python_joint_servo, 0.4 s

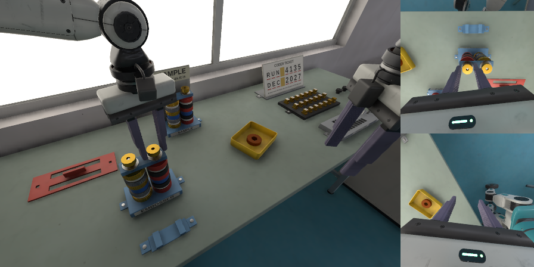R joints 140 65 -123 115 -67 94 -33, 377 -320 1052, 0 0 -100, -98 21 0, 69. L joints 126 20 -118 94 123 -76 94, 452 84 1023, 0 0 -100, -53 84 0, 39. Torso joints 351. Base. Head -4 41. Camera 154 -6 1328, 75 -6 -66, -8 -100 0
right.servo_j([2.450, 1.140, -2.153, 2.004, -1.170, 1.648, -0.581])
right.gripper.move(0.069)
left.servo_j([2.202, 0.356, -2.061, 1.647, 2.152, -1.330, 1.635])
left.gripper.move(0.039)
torso.move(0.351)
base.move(0.000, 0.000, 0.000)
head.move(-0.076, 0.722)

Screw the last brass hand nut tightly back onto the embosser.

left.servo_j([2.304, 0.300, -2.205, 1.648, 2.284, -1.233, 2.460])
